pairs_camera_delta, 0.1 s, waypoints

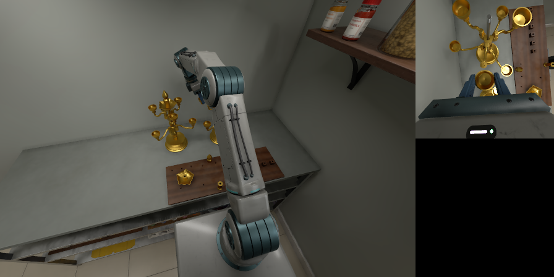R -28 -213 822, 33 57 75, 21 73 -65, 42. Base. Camera 783, 0 -66 -75

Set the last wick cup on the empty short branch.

position x=+32 y=-2 z=+13 grip=-10 | base forward=+0 left=+0 turn_left=+0.0
